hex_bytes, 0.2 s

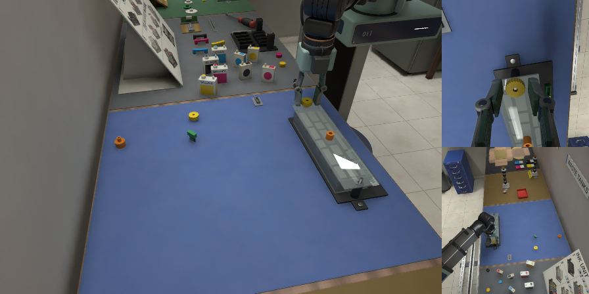R 202 416 642, 0 100 0, 100 0 4, 35. Base. Camera 480, -2 66 75, 100 2 0

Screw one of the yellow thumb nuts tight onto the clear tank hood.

8008008008058032F9934800800800
